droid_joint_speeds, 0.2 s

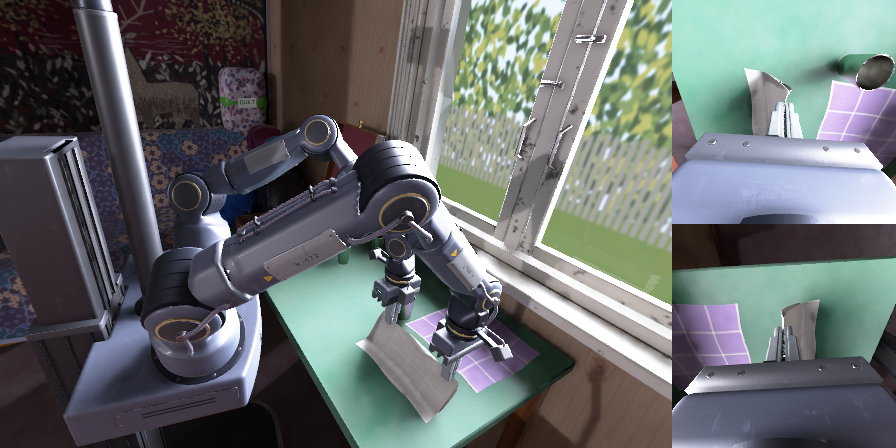R joints 6 51 -3 83 -25 46 -93, 543 -260 86, 0 0 -100, -97 -23 0, 2. L joints -22 69 14 74 -39 54 -21, 499 -78 85, 0 0 -100, 97 24 0, 2. Torso joints 548. Base. Camera 129 -645 669, 30 84 -45, 95 -31 6

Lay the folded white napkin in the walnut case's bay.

[-0.01, -0.18, 0.05, 0.07, 0.00, 0.11, -0.10, 1.00, -0.06, -0.17, 0.02, 0.11, 0.06, 0.08, 0.10, 1.00, 0.000, 0.000, 0.000, 0.00]
